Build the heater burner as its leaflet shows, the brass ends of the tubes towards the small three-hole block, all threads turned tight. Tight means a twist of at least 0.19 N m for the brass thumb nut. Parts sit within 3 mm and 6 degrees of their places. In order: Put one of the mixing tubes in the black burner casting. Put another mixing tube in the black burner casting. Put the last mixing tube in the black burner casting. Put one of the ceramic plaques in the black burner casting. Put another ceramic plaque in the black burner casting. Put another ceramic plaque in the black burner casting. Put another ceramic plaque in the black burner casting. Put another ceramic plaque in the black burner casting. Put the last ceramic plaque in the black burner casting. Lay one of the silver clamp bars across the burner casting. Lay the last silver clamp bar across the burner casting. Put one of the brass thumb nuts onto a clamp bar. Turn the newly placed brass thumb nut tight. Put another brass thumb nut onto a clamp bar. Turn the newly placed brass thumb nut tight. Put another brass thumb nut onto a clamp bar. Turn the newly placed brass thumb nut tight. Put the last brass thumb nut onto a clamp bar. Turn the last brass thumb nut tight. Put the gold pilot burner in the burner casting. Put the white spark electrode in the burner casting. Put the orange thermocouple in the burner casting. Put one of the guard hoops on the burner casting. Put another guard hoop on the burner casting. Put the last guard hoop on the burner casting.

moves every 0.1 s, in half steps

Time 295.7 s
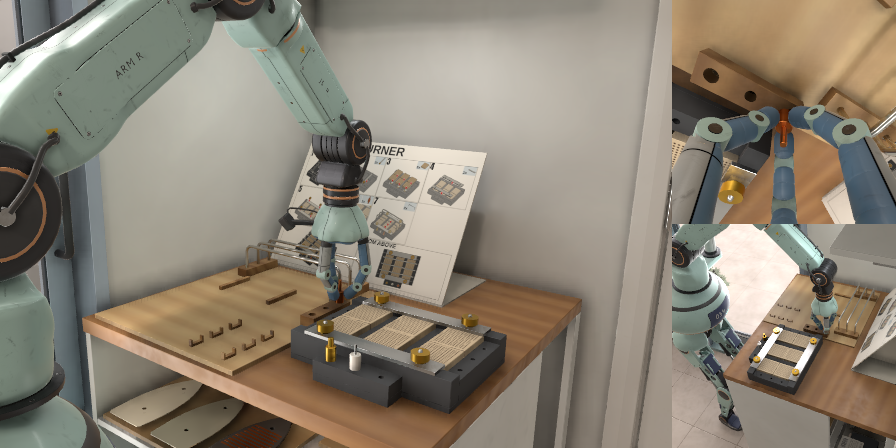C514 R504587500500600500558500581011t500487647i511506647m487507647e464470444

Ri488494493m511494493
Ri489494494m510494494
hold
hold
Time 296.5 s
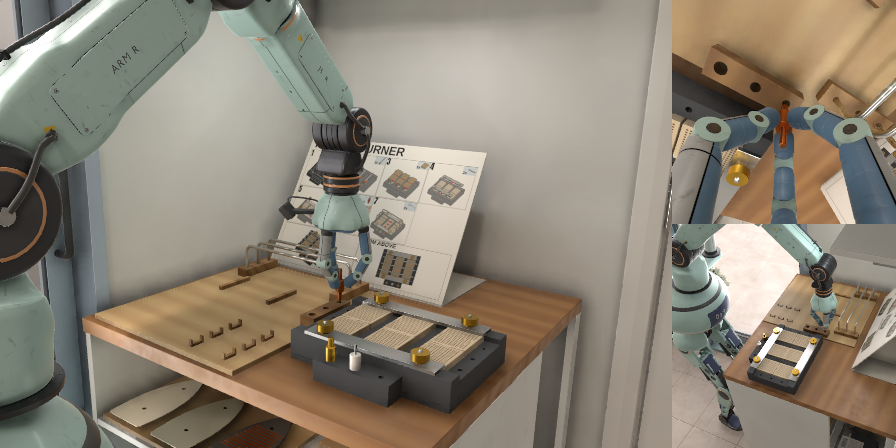C514 R505580499500600500559500581010t500487646i511506646m488507646e463467442

R511458445500504500500
R516468418499506502500
R519478402499506502500
R520488398499506502500
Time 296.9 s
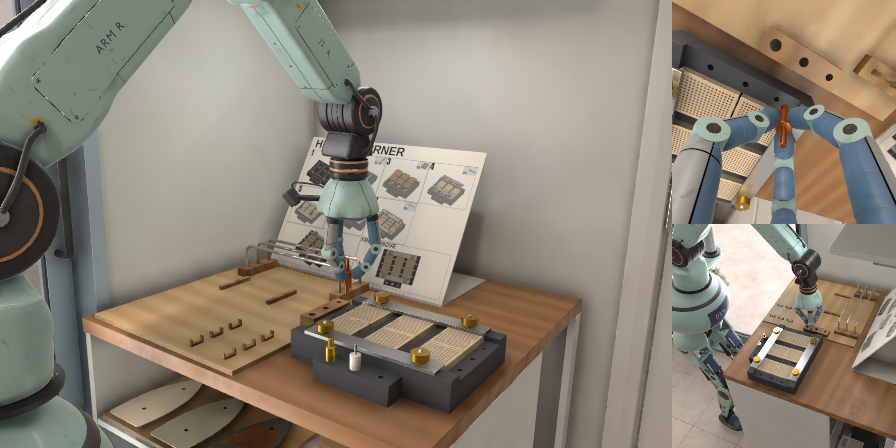C514 R507573483500600501562499579010t500487646i511506646m488507646e462457431

R521492397498506499500
R519492395498508499500
R519492395497508500500
R521494397497506500500
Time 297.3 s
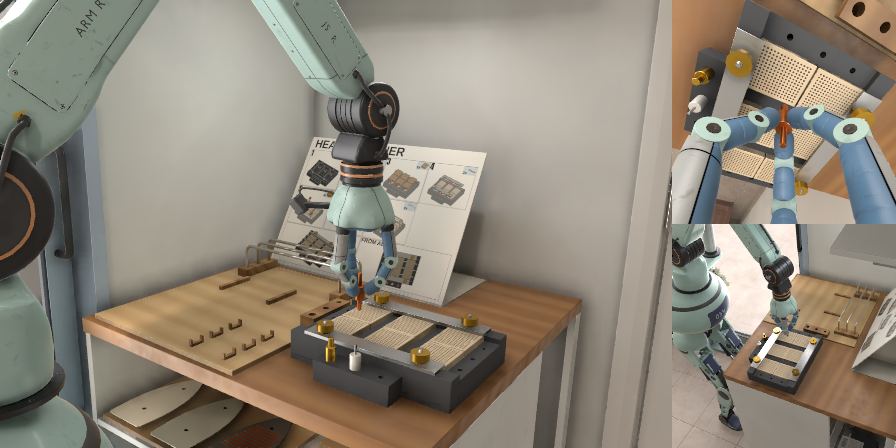C514 R512571460500600501566499575010t500487646i511506646m488507646e461450420

R520494398499506502500
R520498398499506502500
R518512407498506499500
R517526421498506499500
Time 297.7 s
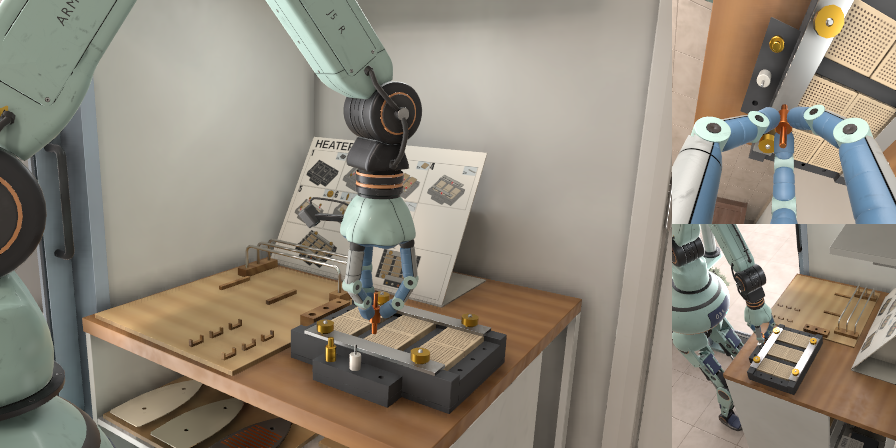C514 R516572439500600501569500572010t500487646i511506646m488507646e461447411

R512538446
R505542474497502500500
R502528491
hold
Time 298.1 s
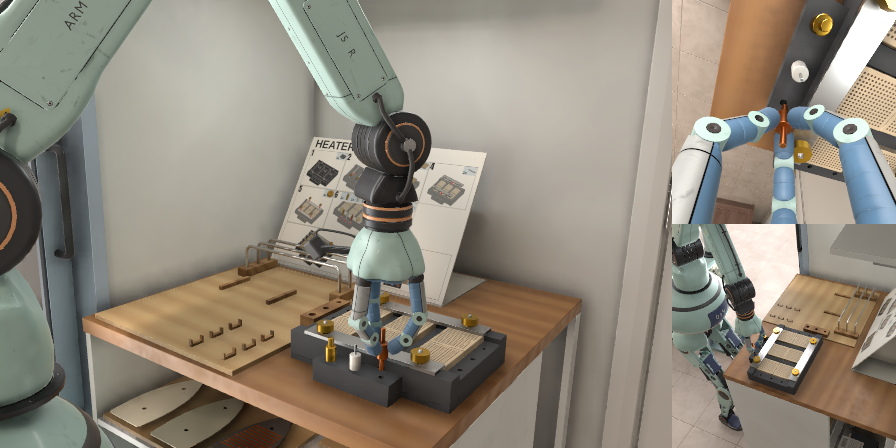C514 R517579431500600500570501571010t500487646i511506646m488507646e466449410

hold
hold
R499502502498500499500
R499506502496500499500
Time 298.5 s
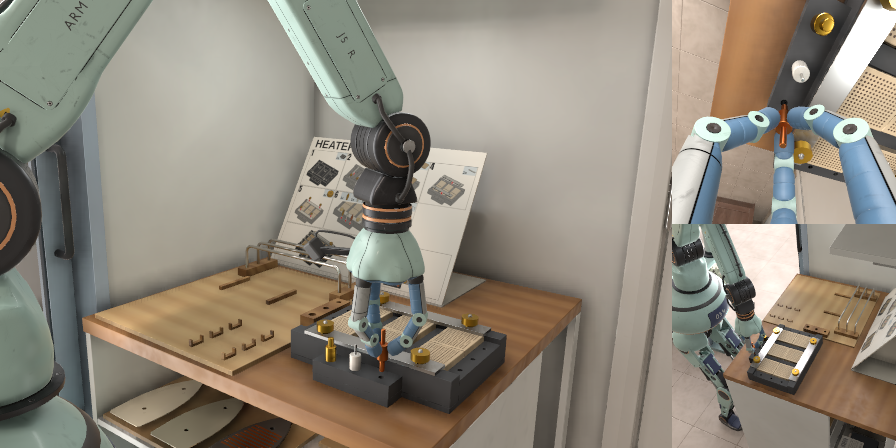C514 R517580431500600499570501571010t500487646i511506646m488507646e466449411

R499508502
R500508500498500499500
R500512500
R498514499
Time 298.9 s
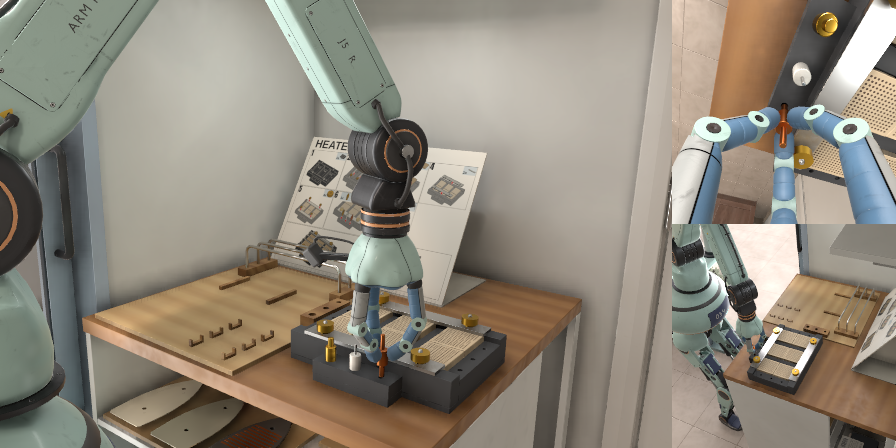C514 R517582431501600497570501571010t500487646i511506646m488507646e467450412

R500510500
Rt500508496i489495494m509494495
hold
hold
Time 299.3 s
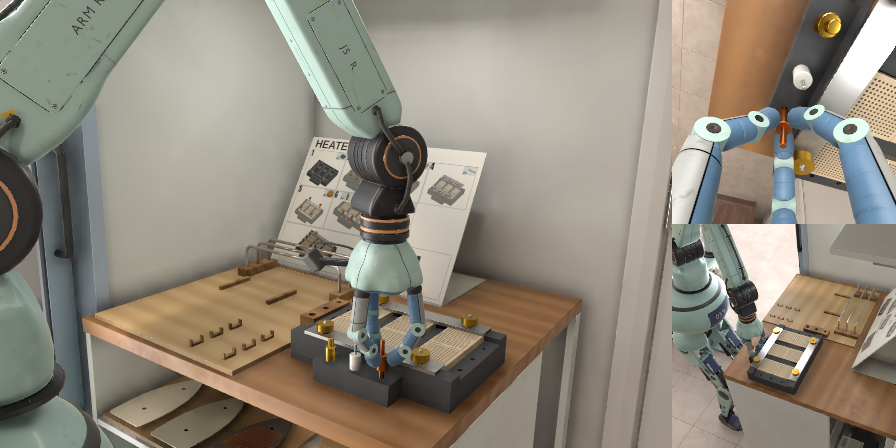C514 R517583431501600497570501571010t500487646i511506646m488507646e468451412

R500510500
R500518500t500506497i492496496m507495496
R500514500t500502499i497499499m502498499
Rt500499500i501501500m499501500
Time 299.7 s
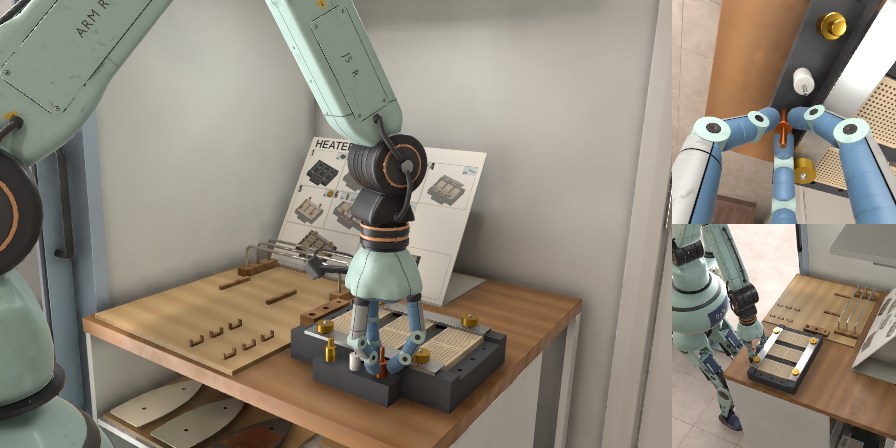C514 R517586431501600497570501571011t500487646i511506647m487507646e470452413

Rt500497500i503502500m497502500
Rt500497500
R500500500
Rm501500500
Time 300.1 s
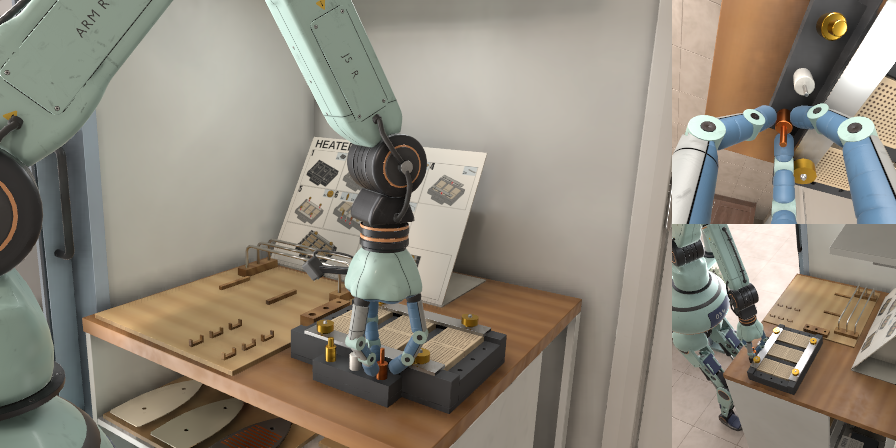C514 R517586431501600497570501571016t500484646i513507646m485509646e470452413

hold
Ri502501500m501499500
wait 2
R497474508500498500500
R492450519500494500500
R482446545503486500500t500499500i501501501
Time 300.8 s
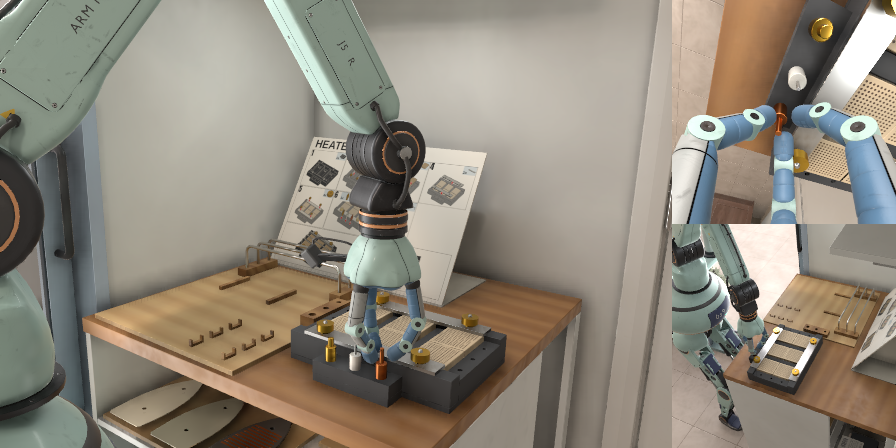C514 R516580433501600498569501572017t500484646i515508646m486508646e466450412

R474456569504478498500m499501500
R467472586504472498500
R464486591504470498500
R463492595505470497500
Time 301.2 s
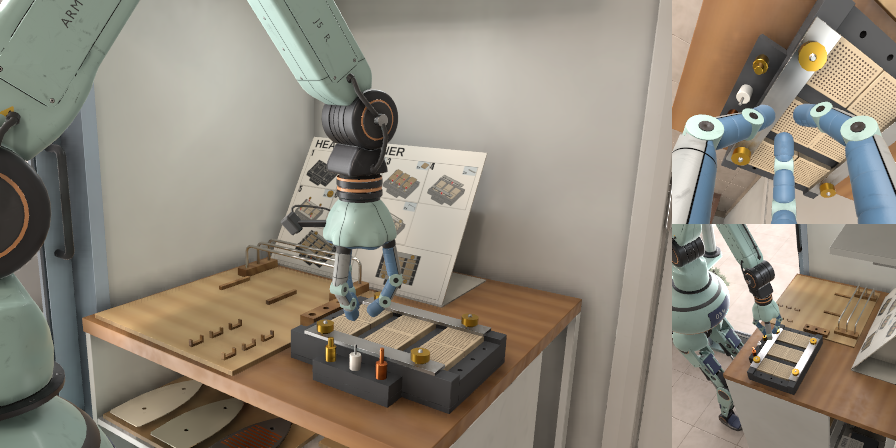C514 R510574450503600500553498584019t500483646i515509647m485509646e459447416

R463494595505470497500
R463496595504470495500
R461496597504468495500
R461496597505468497500
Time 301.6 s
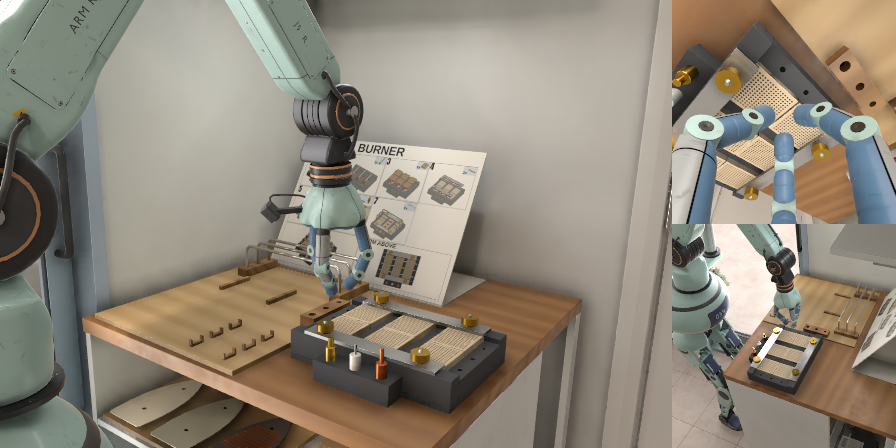C514 R502572472506600504532495594019t500483646i515509647m485509646e455449423

R464494597505468497500
R463494598504468495500
R461496597504470495500
R461496597504470495500
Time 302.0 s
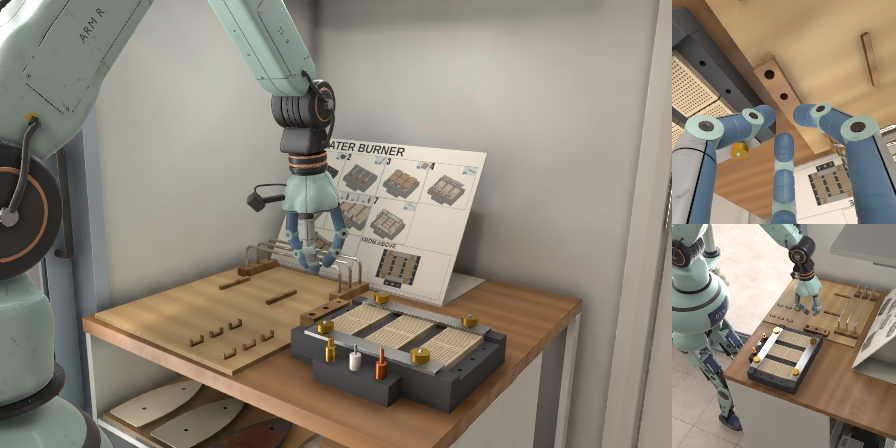C514 R494571493508599507509492599019t500483646i515509647m485509646e453453432

R463494595502470494500
R461496597503468492500
R462498593503470492500
R465500589502472494500
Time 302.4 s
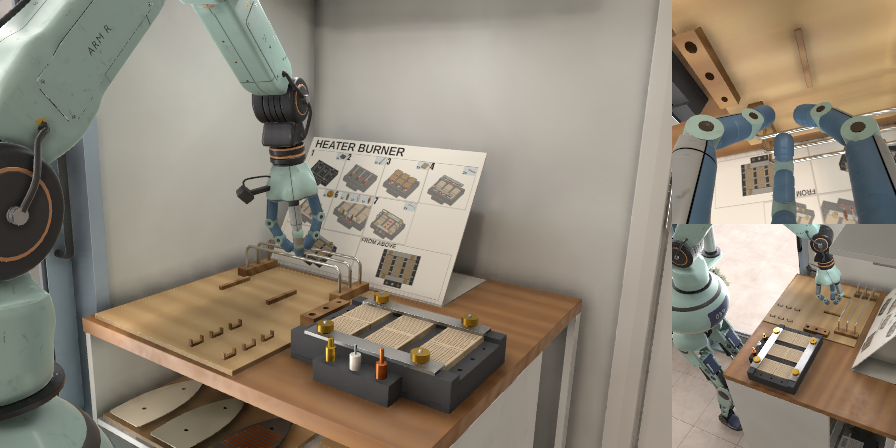C514 R485570514511599511485491598019t500483646i515509647m485509646e449459442

R468506582504474495500
R476518565504478495500
R485526542502486497500
R494518518501494498500
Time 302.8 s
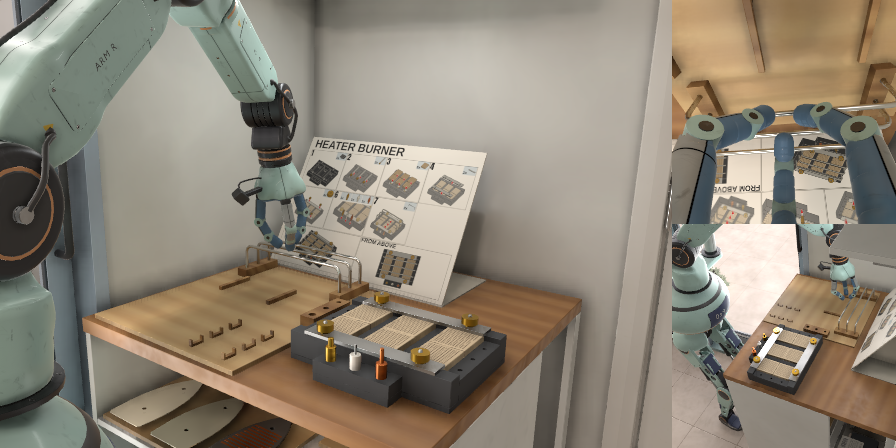C514 R480574529512598513470491595019t500483646i515509647m485509646e448467450

hold
hold
R500500500
hold
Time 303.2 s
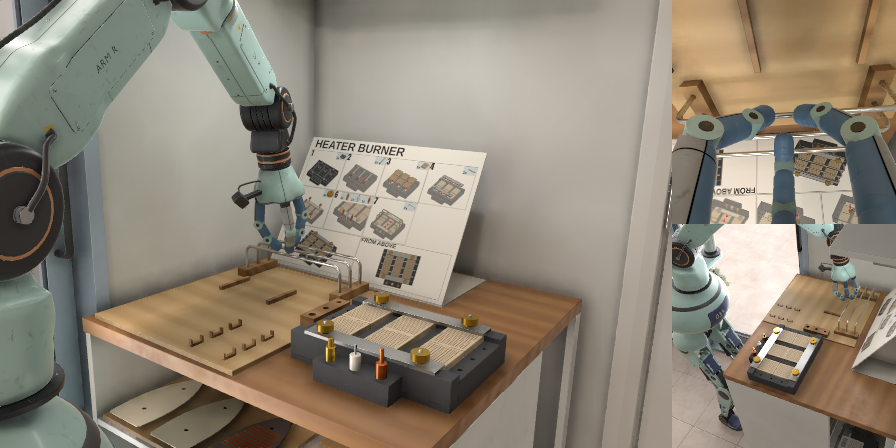C514 R480574529513598514469491595019t500483646i515509647m485509646e448467451

R502506501
R503518502
R505526504
R505528504
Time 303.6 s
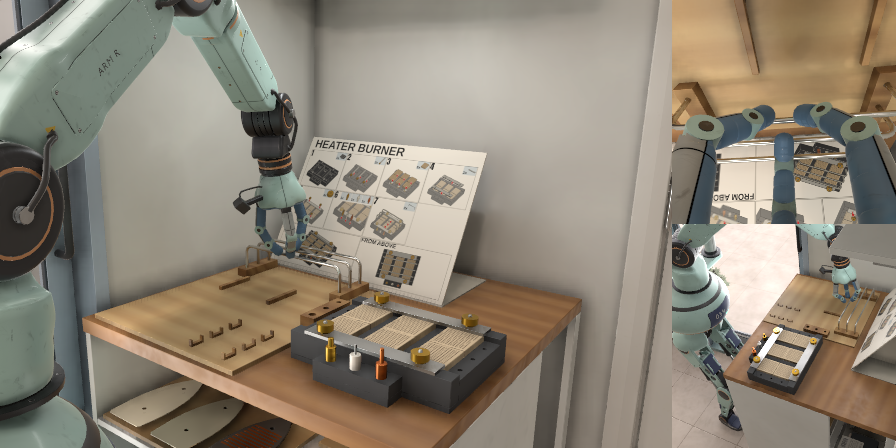C514 R481578530513598514469491595019t500483646i515509647m485509646e448469452

R503528502500502500500
R503526502
R502520504
hold
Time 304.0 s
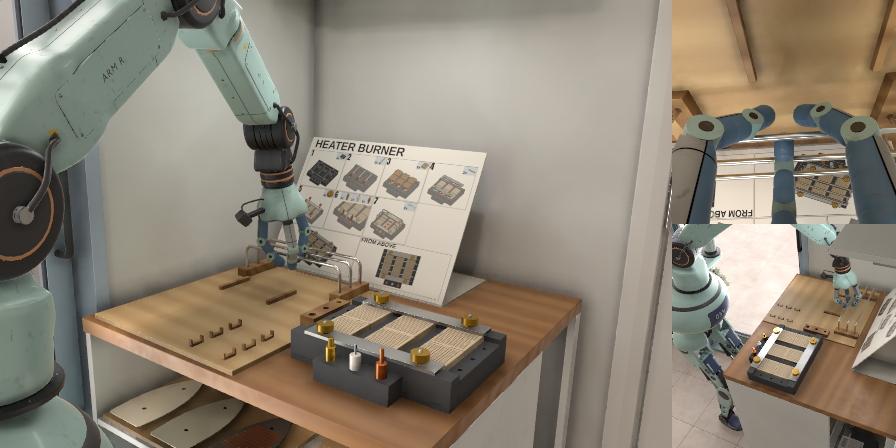C514 R481583530513598514470491595019t500483646i515509647m485508646e449472454

hold
Rm499501501
Rt500504500i495497500m503499501
hold
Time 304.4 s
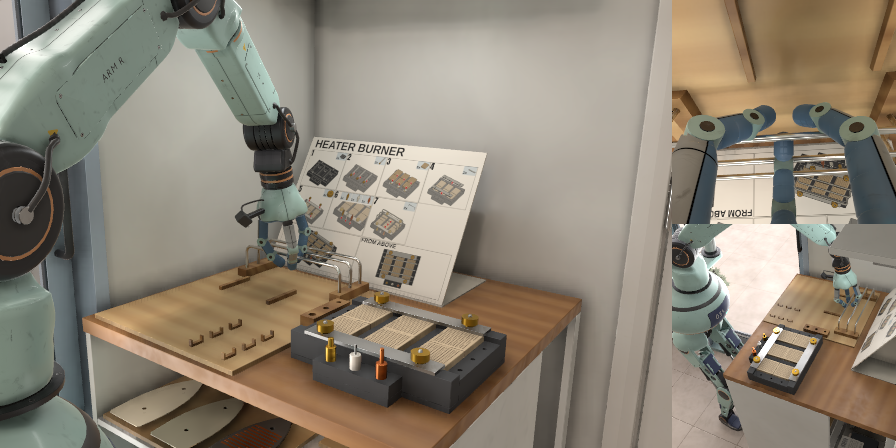C514 R481583530513598514470490595016t500484646i514508647m486508647e449472454

Rt500504500i495497499m504498500
Rt500505500i494497499m504498500
Ri495497500m504498500
Rt500504500m504498500
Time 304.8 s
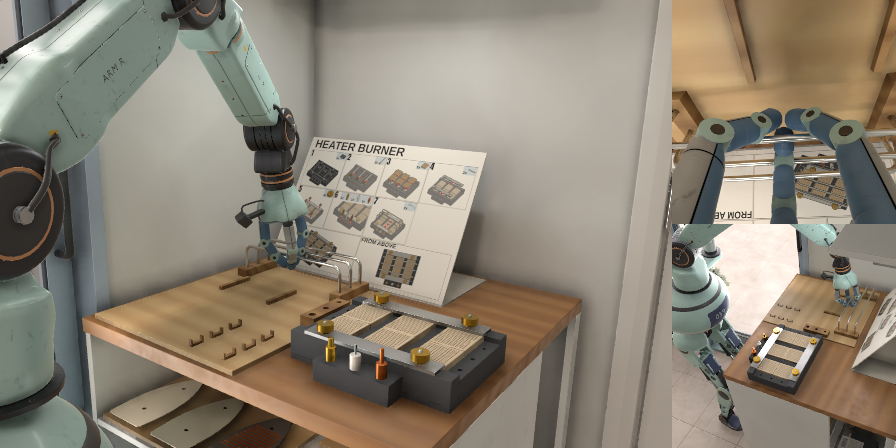C514 R481583530513598514470491595004t500490646i508505647m490506647e449472454

Rt500505500i496497500m504497500
Ri496498500m504497500
Rt500505500m505497500
Rt500504498i493496496m506497497
Rt500505497m507496496
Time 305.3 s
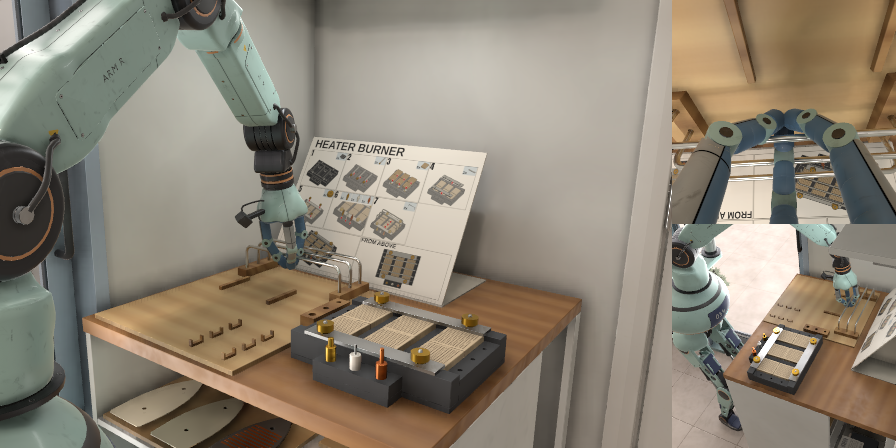C514 R481583530513598514470491595000t500492647i506504648m493504647e449472454

Rt500505497
Rt500506498
R500492497
R498476496
R495464496i492495496
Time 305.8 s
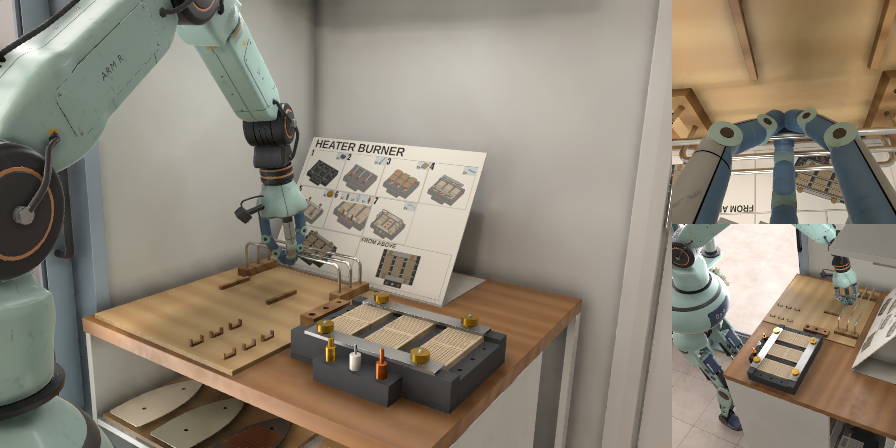C514 R481580530513598514470491595000t500493648i506504648m493504647e449471453

R495458496t500509495i487492493m511494493
R503454490t500513493i482490489m516491490
R516442480
R532444459
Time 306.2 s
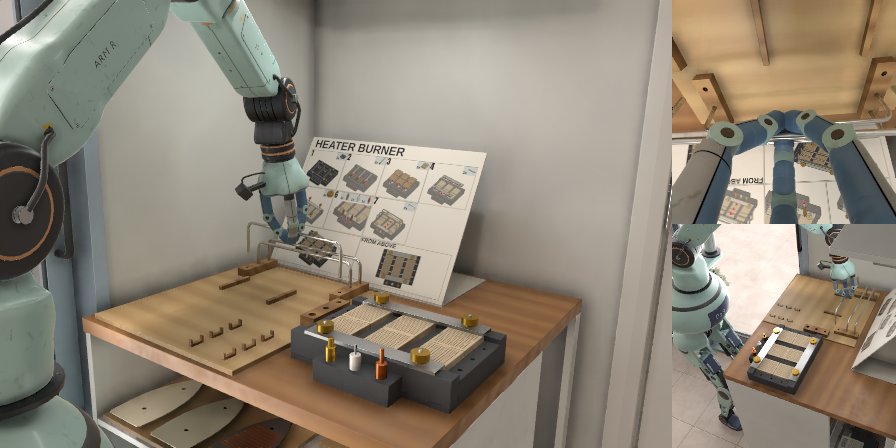C514 R483569527513598514470490595000t500494647i505504648m494504647e448465448

R547460440
R560476428500498500500
R564488423
R563496420501500498500
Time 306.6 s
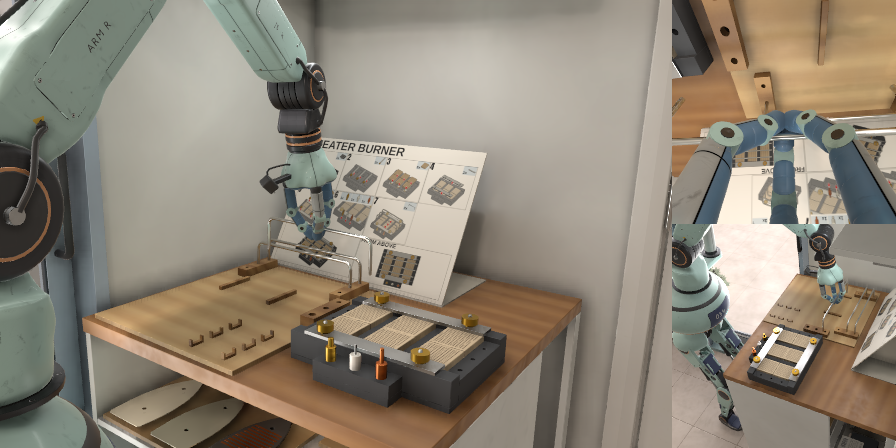C514 R496564511513598515469490595000t500494647i505504648m494503647e451457438

R563498420
R566496420
R565498421500500497500
R562498422
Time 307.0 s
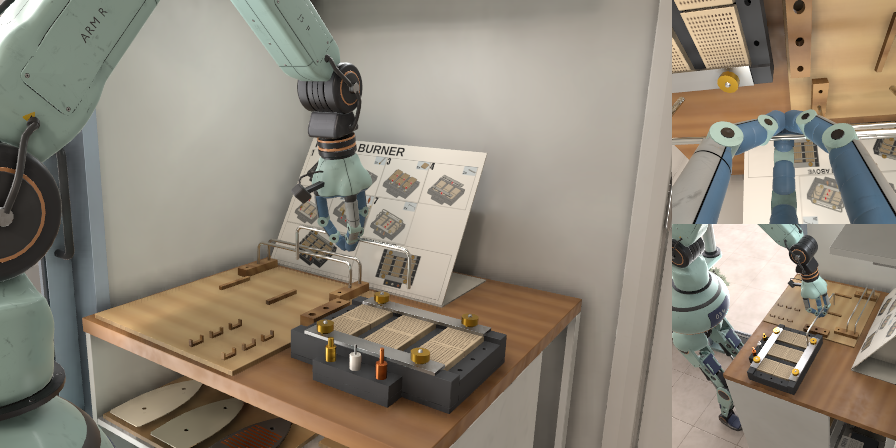C514 R510564493514598516469489594000t500494647i505504648m494503647e456453429

R565496418
R565498418501500498500
R563502420
R560510428
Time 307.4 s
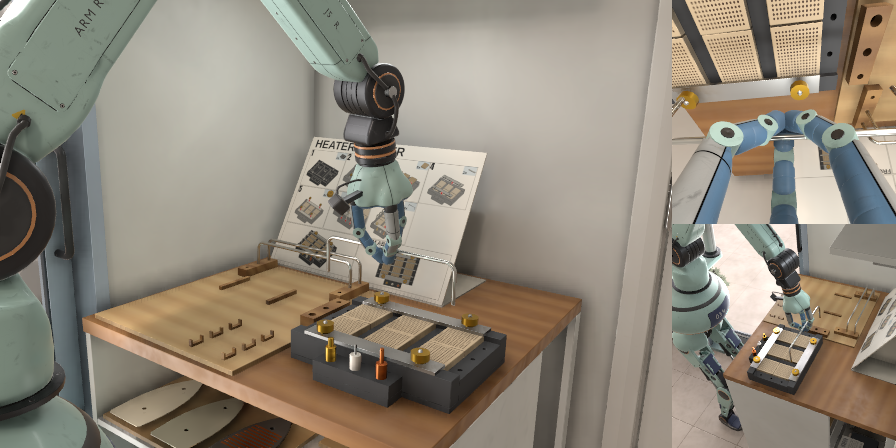C514 R523564476514598517469488594000t500494647i505504648m494503647e460450421

R555524434
R541536448
R524544470
R510536487500500497500
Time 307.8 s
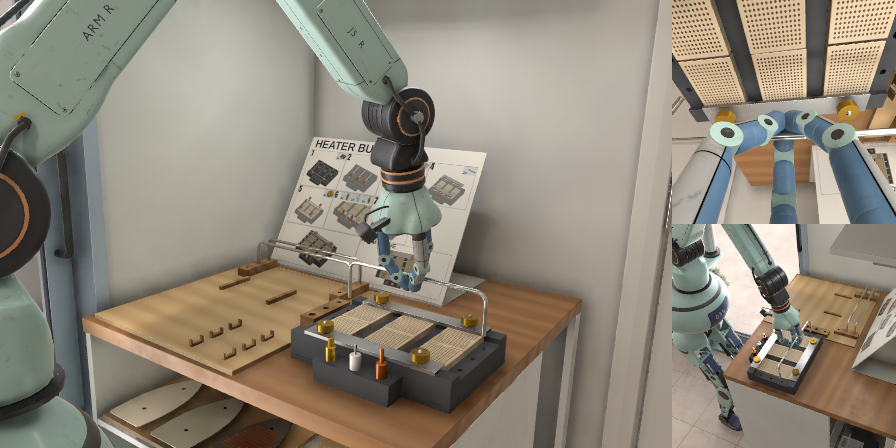C514 R531572466514598517469489594000t500494647i505504648m494503647e466453419

hold
R498502499
hold
hold
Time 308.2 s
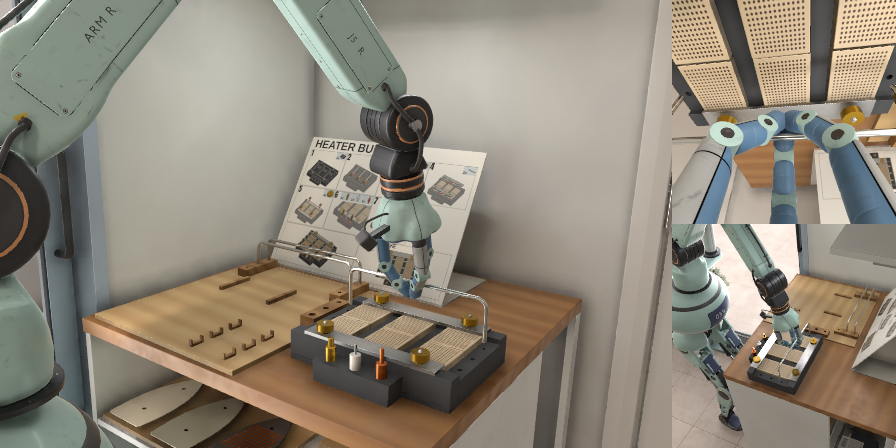C514 R531573466515597517468489594000t500494647i505504648m494503647e467454420

R500506500500496500500
R498510499500494500500
R498508499
hold
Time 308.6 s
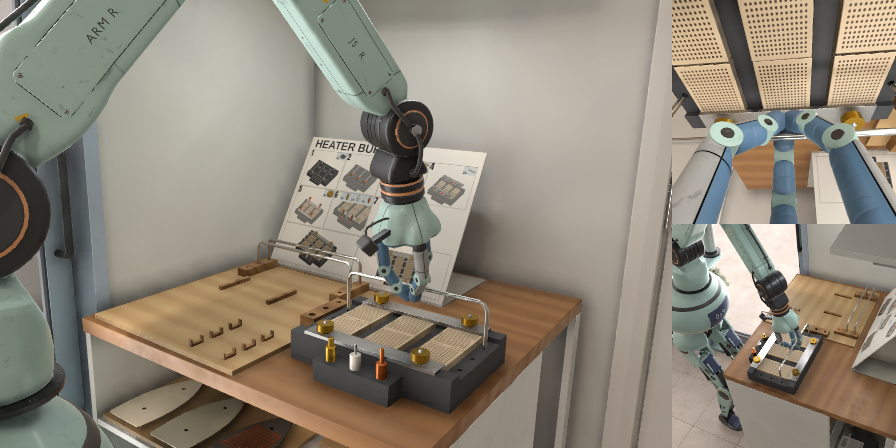C514 R531575466515597517466489593000t500494647i505504648m494503647e468454420

hold
R500502500
R500506500
R500508500
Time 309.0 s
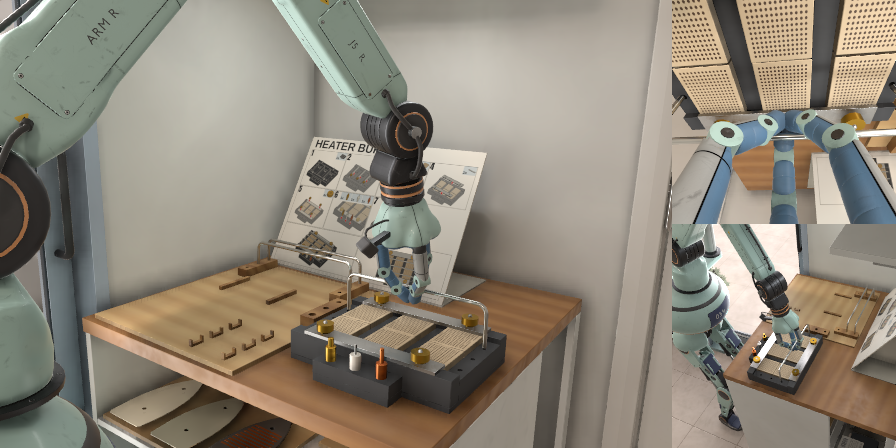C514 R531575466515597517466489593000t500494647i505504648m494503647e468455420

R500510500
R500510500
R500508500
R500504500
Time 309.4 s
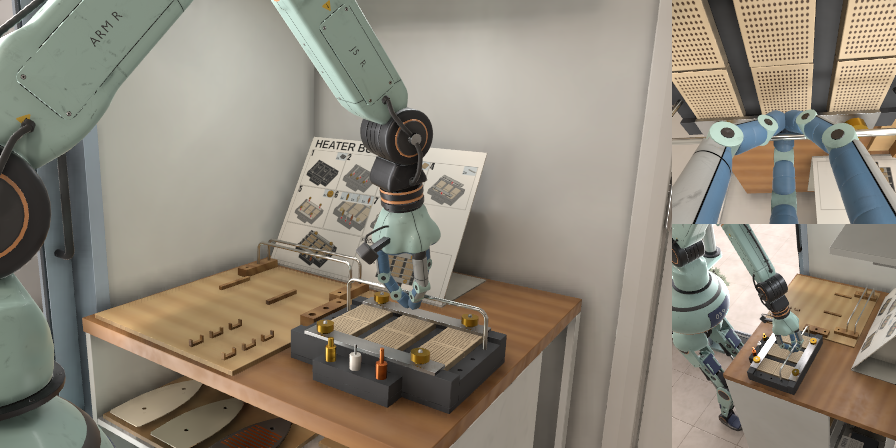C514 R531577466515597517466489593000t500494647i505504648m494503647e469456421

hold
hold
R500506500
R502514501
R502516501
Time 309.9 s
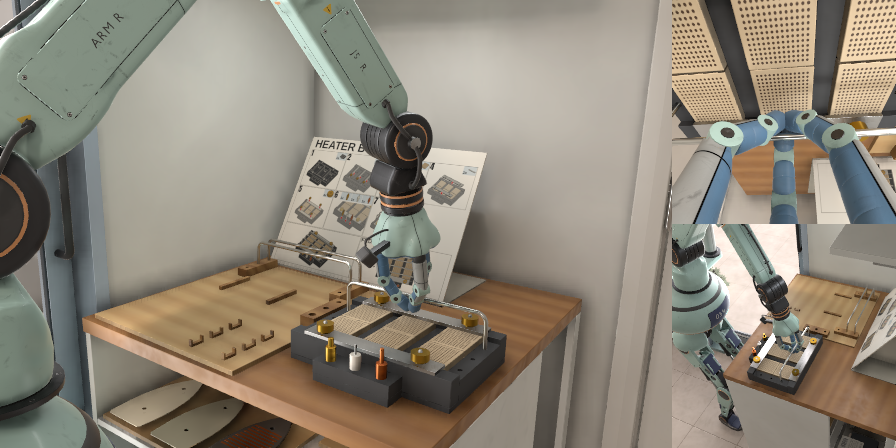C514 R531579466515597517466489593000t500494647i505504648m494503647e470457422

R502514501t500509495i488492492m512493493
R500510500t500504498i495497497m505497497
Rt500495500i505502499m496503500
Rt500486499i512507498m488507499
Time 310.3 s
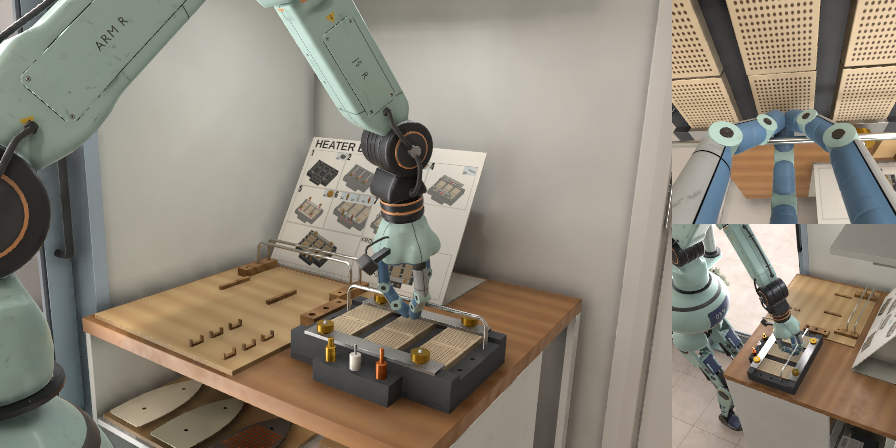C514 R531581466515597517466489593000t500493647i506504648m493504647e471458422

Ri511506499m489506499
Ri509505500
hold
hold
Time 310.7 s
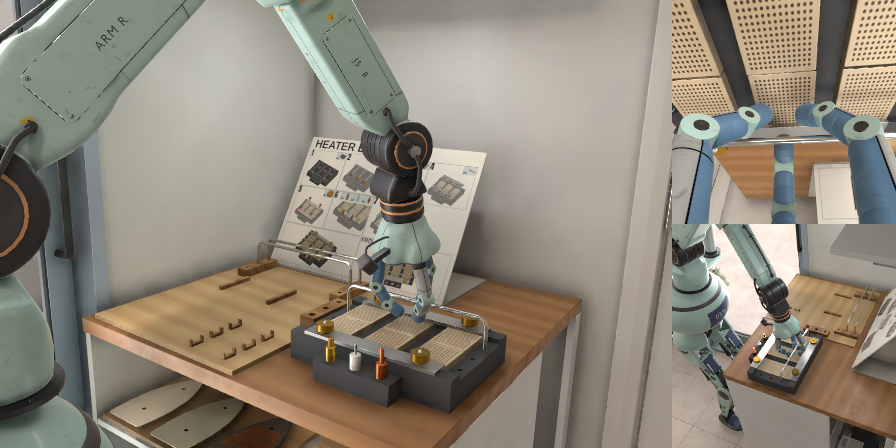C514 R531581466515597517466489593025t500480646i517510647m482510646e471458422

hold
hold
R498482496
R497466495
R492460497
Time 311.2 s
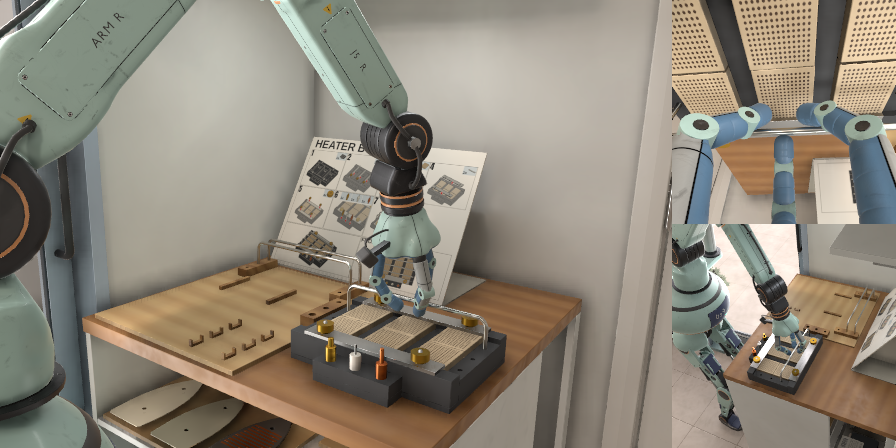C514 R531577466515597517466489593025t500480646i518510647m482510646e469455421

R489462504i499499500
R477468533t500503499i495497498m504498498
R462476561499500502500t500503500i498499500m502499500
R449488580498500503500t500503499i495497498m505498498
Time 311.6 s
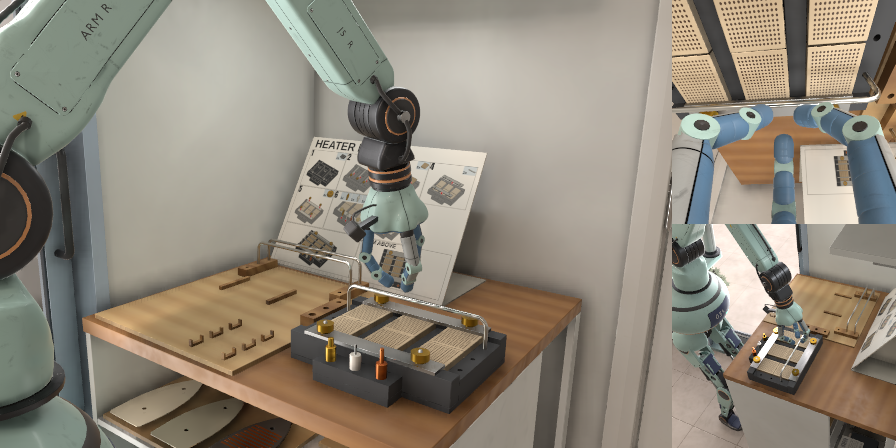C514 R525570472515598517466489593020t500482646i515509646m484509645e464453421

R443494588t500501501i501500501m500500501
R442498592499502502500t500502499i496497498m503498499
R440500592498502503500t500498501i501501501m498501501
R440500592t500499501i501501501m499500501
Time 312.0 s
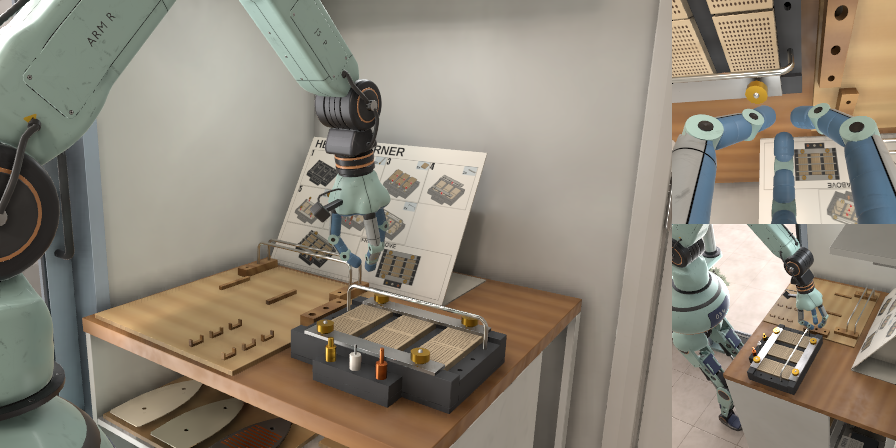C514 R513570492513598514467491594016t500483646i513507645m486508645e460455430

R441500591500500503500t500499501
R442500592500502503500
R442500592499502502500
R441500591499500502500
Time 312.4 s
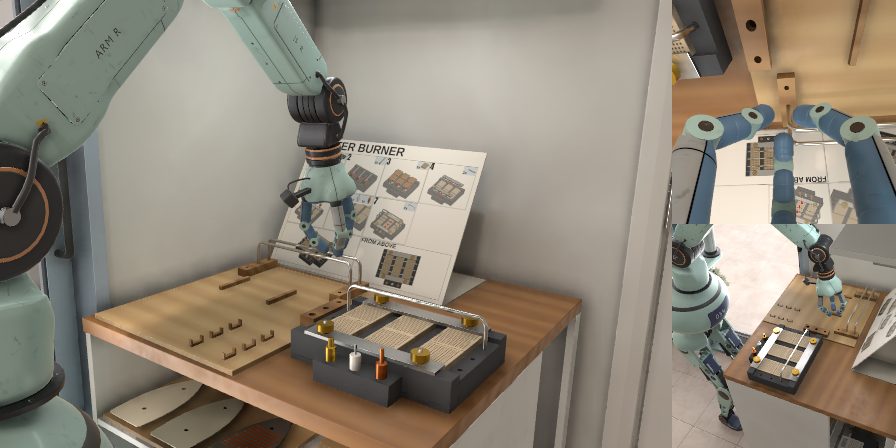C514 R500570512512598513469491595019t500482647i515509647m484509647e455461440

R442500589500500503500
R444504586500502503500
R449510580499502502500
R460520560499500502500
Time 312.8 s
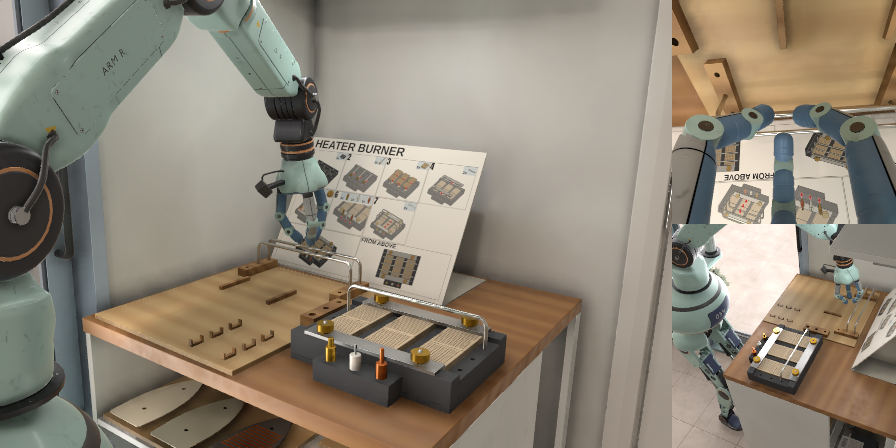C514 R488571530511599511470492595019t500482647i515509647m484509647e451470451

R475528539
R489520517
R496506505
hold
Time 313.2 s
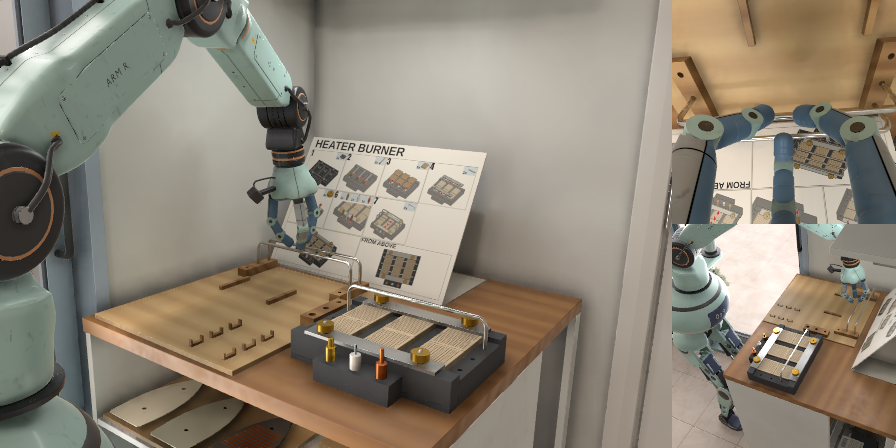C514 R485574536511599511470492595019t500482647i515509647m484509647e450474455

hold
R502504501504500498500
R502508501505500497500
R502510501507500495500
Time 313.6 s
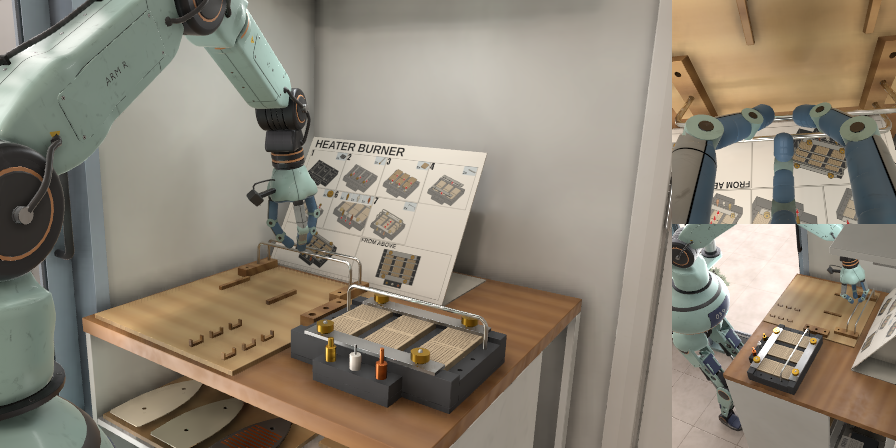C514 R485575536512598513469491595019t500482647i515509647m484509647e450474455

R502512501508500493500
R503520502
R505528504502500497500
R505530507
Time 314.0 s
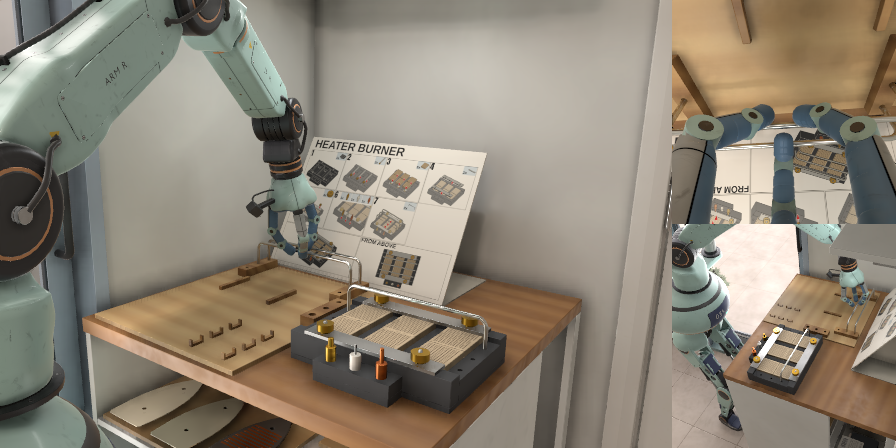C514 R486580536515597517469488594019t500482647i515509647m484509647e450474455

R503526505
R503516502
hold
hold
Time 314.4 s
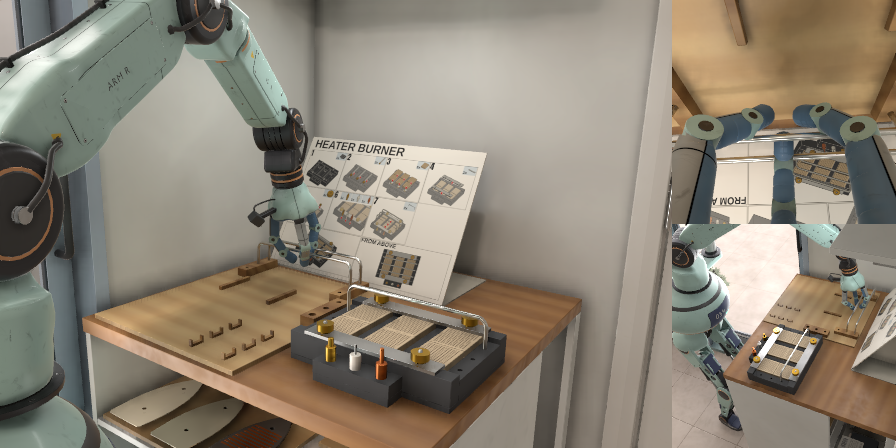C514 R486583537516597517469488594018t500482647i515509647m486508646e451476457

R500502500t500505500i495497500m503498501
hold
Rt500505500m504498500
Rt500505500i495497500m505497500
